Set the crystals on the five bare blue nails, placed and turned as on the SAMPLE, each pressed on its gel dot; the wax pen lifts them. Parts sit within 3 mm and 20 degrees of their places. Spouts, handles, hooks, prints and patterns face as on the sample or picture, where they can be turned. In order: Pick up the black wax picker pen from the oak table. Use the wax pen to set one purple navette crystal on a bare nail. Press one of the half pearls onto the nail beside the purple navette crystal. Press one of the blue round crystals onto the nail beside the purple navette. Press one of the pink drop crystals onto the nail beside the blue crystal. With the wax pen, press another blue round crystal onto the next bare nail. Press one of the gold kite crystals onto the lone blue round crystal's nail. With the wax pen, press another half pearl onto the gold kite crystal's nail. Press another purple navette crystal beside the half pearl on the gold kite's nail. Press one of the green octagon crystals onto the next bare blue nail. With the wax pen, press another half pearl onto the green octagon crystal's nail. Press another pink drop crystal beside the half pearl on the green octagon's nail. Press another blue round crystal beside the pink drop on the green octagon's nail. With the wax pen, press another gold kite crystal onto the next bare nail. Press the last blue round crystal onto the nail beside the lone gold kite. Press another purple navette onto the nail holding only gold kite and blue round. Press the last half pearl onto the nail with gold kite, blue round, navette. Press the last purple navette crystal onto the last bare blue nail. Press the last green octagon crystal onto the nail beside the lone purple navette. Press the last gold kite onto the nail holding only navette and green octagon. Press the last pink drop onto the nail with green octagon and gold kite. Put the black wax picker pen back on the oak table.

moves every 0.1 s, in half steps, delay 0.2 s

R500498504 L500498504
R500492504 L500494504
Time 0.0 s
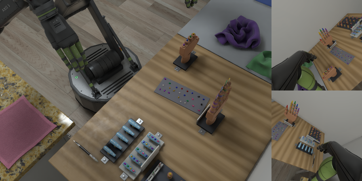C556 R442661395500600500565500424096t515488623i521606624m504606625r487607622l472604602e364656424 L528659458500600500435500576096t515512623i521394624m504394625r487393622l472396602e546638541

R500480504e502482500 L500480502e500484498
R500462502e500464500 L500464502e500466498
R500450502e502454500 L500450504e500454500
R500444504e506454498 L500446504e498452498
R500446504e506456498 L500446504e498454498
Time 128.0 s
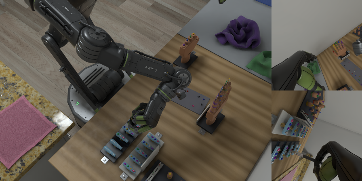C556 R488705357409541491514510402001t517539607i518556610m504555615r490543556l478542551e459650395 L546637433500600500423500563096t515512623i521394624m504394625r487393622l472396602e549616518

R552496531500464500500
R550498531500464500500
R550498531502462498500
R550498531502462498500
R550498531500464500500
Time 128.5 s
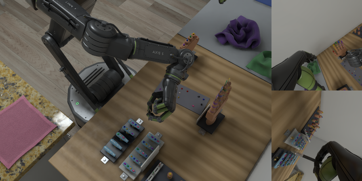C556 R503705365417541461547510412001t517539607i518556610m504555615r490543556l478542551e463647398 L546637433500600500423500564096t515512623i521394624m504394625r487393622l472396602e549616518

R550498531500464500500
R550496531500464498500
R550496531500462498500e513488511
R548498531500462500500e511486511
R548498531500464500500e507496510
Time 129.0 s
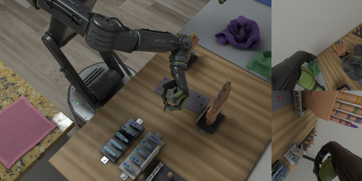C556 R518705372436541435574510433001t517539607i518556610m504555615r490543556l478542551e466644401 L546637433500600500423500563096t515512623i521394624m504394625r487393622l472396602e549616518

R548498529500464500500e498508502
R548498531502464500500
R548498529500462498500
R548496531500462498500
R548498531500462500500e496510498
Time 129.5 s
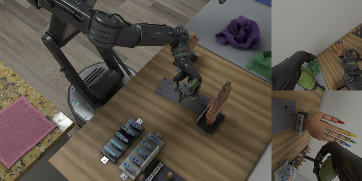C556 R531705379459541419591511459001t517539607i518556610m504555615r490543556l478542551e467644402 L546637433500600500423500563096t515512623i521394624m504394625r487393622l472396602e549616518

R548496529500464500500
R546498530500464500500
R546498532500462498500
R544502530502462498500
R542508528502464500500
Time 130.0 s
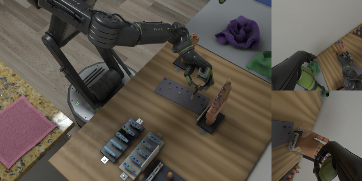C556 R548704388492541409599511497001t517539607i518556610m504555615r490543556l478542551e467644403 L546637433500600500423500564096t515512623i521394624m504394625r487393622l472396602e549616518

R539516526500464500500e494524498
R531526522500466500500e490532497
R519532513500470498500e490526495
R508530508500476498500
R502528504500480500500
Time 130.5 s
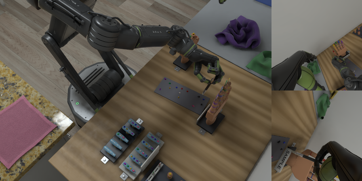C556 R559709395520541411596511526001t517539607i518556610m504555615r490543556l478542551e466648402 L546637434500600500423500563096t515512623i521394624m504394625r487393622l472396602e549616518

R498520504502484500500
R498514502502488500500e490518493
R498506500
hold
hold
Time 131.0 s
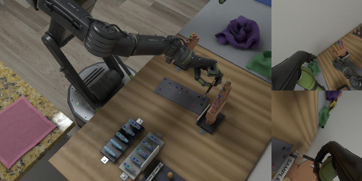C556 R562716397536542416590510543001t517539607i518556610m504555615r490543556l478542551e463653400 L546637434500600500423500563096t515512623i521394624m504394625r487393622l472396602e549616518

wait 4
R498498498
hold
hold
hold
R498502502
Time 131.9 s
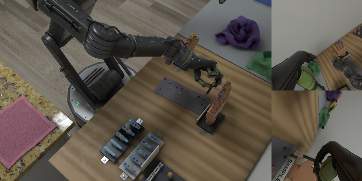C556 R562716396536542416590510543001t517539607i518556610m504555615r490543556l478542551e463653400 L546637433500600500423500564096t515512623i521394624m504394625r487393622l472396602e549616518

R498506502
R498508500
R498504498
R496492500
R496480500
R498480498
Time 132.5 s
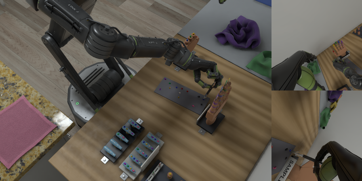C556 R562718396536542416590510543001t517539607i518556610m504555615r490543556l478542551e463654401 L546637434500600500423500564096t515512623i521394624m504394625r487393622l472396602e549616518

hold
R498496502
hold
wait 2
R490470497
R479446489500502500500
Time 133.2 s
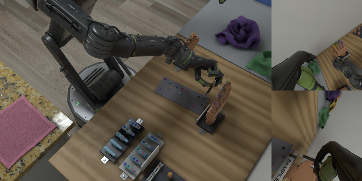C556 R562715396536542416590510543001t517539607i518556610m504555615r490543556l478542551e463652400 L546637433500600500423500563096t515512623i521394624m504394625r487393622l472396602e549616518

R454444472500508498500e474456459
R430462458500510500500
R417478448500510500500
R413492447500512500500
R413498447498512500500e439490455
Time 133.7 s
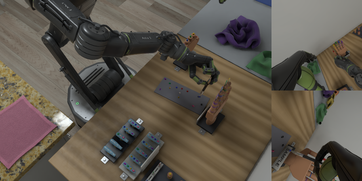C556 R551705390532542415592510539001t517539607i518556610m504555615r490543556l478542551e453643388 L546637434500600500423500564096t515512623i521394624m504394625r487393622l472396602e549616518

R413498449498512500500e442488461
R413498449500512500500e434490462
R413498449500512500500e432494466
R413500449500510500500e430496470
R413498449500510500500e430490474
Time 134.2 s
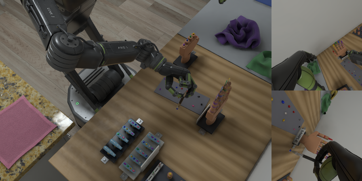C556 R527704375523541412595510529001t517539607i518556610m504555615r490543556l478542551e435641376 L546637433500600500423500564096t515512623i521394624m504394625r487393622l472396602e549616518

R413498449500512502500
R413498449498512502500
R415498451498512500500
R417498450500510500500e425494490
R424500456500510500500e434490494
